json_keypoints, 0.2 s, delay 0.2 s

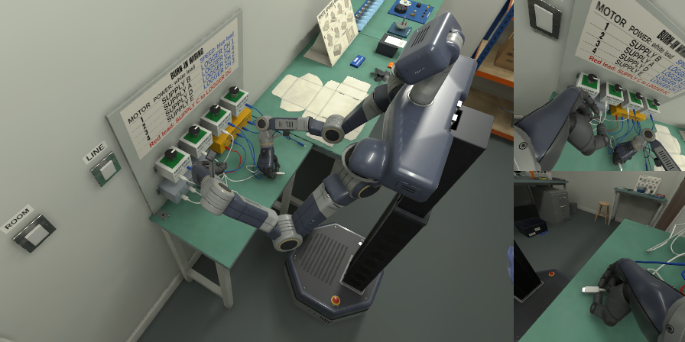R 414 7 -4, -46 -6 -89, -15 99 1, 3, tips 18 32 106, 19 57 108, 6 43 74, -10 40 66, -21 39 60. L 497 315 370, 9 -87 -49, -94 -24 26, 11, tips 17 -29 106, 17 -65 108, 7 -44 74, -10 -40 66, -22 -39 60. Base. Camera 72 810 1216, 28 -51 -81, -86 -51 2
{"right": {"points": [468.5, 13.8, 102.7, 415.6, -4.6, -4.0, 412.1, 18.1, -3.7], "thumb": [18.2, 32.3, 106.0], "index": [18.5, 57.1, 107.7], "middle": [6.1, 43.3, 74.2], "ring": [-9.6, 39.9, 65.9], "little": [-21.3, 38.8, 59.7]}, "left": {"points": [487.0, 419.1, 428.8, 483.1, 311.1, 374.4, 511.7, 318.4, 366.5], "thumb": [17.2, -28.7, 106.0], "index": [17.4, -65.0, 107.9], "middle": [6.7, -43.6, 73.8], "ring": [-9.7, -39.7, 65.8], "little": [-21.5, -39.0, 59.8]}, "base": [0.0, 0.0, 0.000]}

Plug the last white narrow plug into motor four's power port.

{"right": {"points": [467.8, 13.6, 100.0, 414.2, -3.0, -6.6, 411.3, 16.8, -6.3], "thumb": [19.3, 46.7, 98.8], "index": [21.5, 43.8, 99.8], "middle": [6.1, 43.4, 69.0], "ring": [-9.6, 40.2, 61.1], "little": [-20.3, 39.3, 55.4]}, "left": {"points": [487.5, 418.8, 428.8, 483.5, 310.9, 374.3, 512.2, 318.2, 366.4], "thumb": [17.2, -28.6, 106.0], "index": [17.3, -64.8, 107.9], "middle": [6.6, -43.6, 73.1], "ring": [-9.8, -39.9, 65.3], "little": [-21.2, -39.0, 59.5]}}
